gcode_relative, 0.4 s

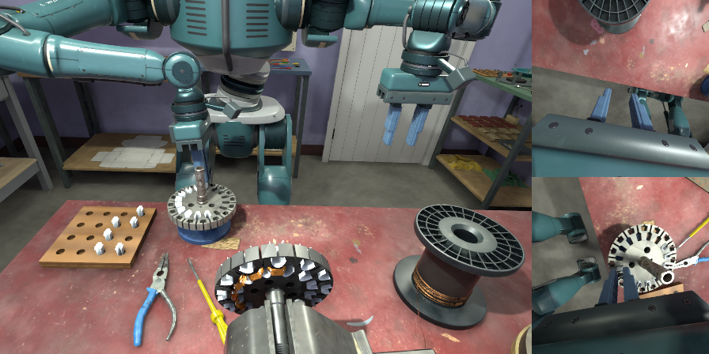R 313 -37 98, 13 13 -98, 99 -1 13, 11. L 332 341 206, -1 1 -100, 0 -100 -1, 33. Base. Camera 844 77 432, -85 3 -53, 0 100 4

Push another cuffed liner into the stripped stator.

T1 G91 G1 X2.8 Y4.2 Z-3.0 A-5.4 B5.4 C-0.2 S6.8
